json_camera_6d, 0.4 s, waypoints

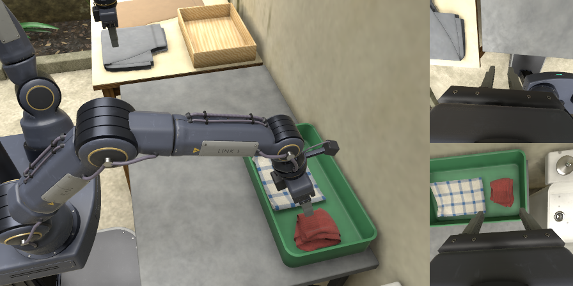R 198 122 854, 33 59 74, 23 71 -67, 80. L -325 -334 1197, 0 69 73, 23 71 -67, 28. Base. Camera 1714, 0 -69 -73
{"right": {"position": [0.198, 0.122, 0.854], "rotation": [0.914, -0.394, -0.098, 0.234, 0.708, -0.666], "gripper": 0.080}, "left": {"position": [-0.325, -0.334, 1.197], "rotation": [0.972, -0.168, 0.161, 0.233, 0.709, -0.666], "gripper": 0.028}, "base": [0.000, 0.000, 0.000]}

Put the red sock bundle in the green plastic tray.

{"right": {"position": [0.169, 0.116, 0.837], "rotation": [0.916, -0.391, -0.094, 0.234, 0.709, -0.665], "gripper": 0.080}, "left": {"position": [-0.325, -0.334, 1.197], "rotation": [0.972, -0.169, 0.161, 0.233, 0.708, -0.667], "gripper": 0.028}, "base": [0.000, 0.000, 0.000]}
